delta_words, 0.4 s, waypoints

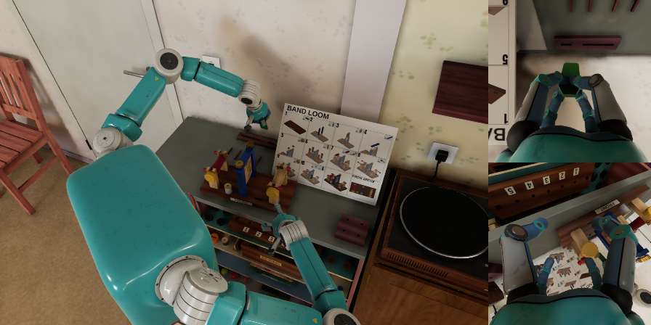R 37 1032 704, -16 70 70, -17 -72 68, 83, tips 0 -48 123, 49 0 123, 0 48 123, -48 0 123. L -3 937 1131, 18 91 37, -92 29 -27, 5, tips 0 9 122, 10 0 122, 0 -10 122, -10 0 121. Base. Camera 1125, -6 72 69, 100 8 0

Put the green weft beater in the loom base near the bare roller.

R right 0 open 1t500500500i500500500m500500500r500500500 L left 6 up 70 near 123 tipnear 6 ccw 1 tipleft 3 close 5t500483489i476500483m500526480r523500484 B500500500
